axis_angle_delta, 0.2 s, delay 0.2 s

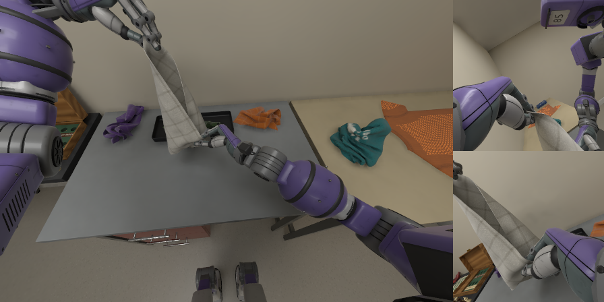R 441 54 978, 11 93 -34, 99 -9 5, 0, tips 15 41 125, 23 48 125, 8 51 126, -10 43 55. L 509 109 1216, -14 -66 -74, 11 73 -67, 0, tips 16 -43 124, 23 -49 125, 6 -43 123, -10 -44 55. Base. Head -5 55. Camera 142 -6 1342, 57 -5 -82, -9 -100 0

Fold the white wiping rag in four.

right position: 0.3 -4.1 2.5; rotation: -0.91 -0.41 -0.09 11.5; thumb: 0.4 3.2 -1.5; index: -0.4 -1.4 -0.7; middle: -0.4 -1.4 -0.8; ring: 0.0 -0.1 0.0
left position: -0.6 2.1 -0.3; rotation: -0.03 0.24 0.97 15.8; thumb: 0.3 -2.7 -1.3; index: -0.4 1.5 -0.7; middle: -0.1 1.0 -0.7; ring: 0.0 0.0 0.0
base: 0.0 0.0 0.0
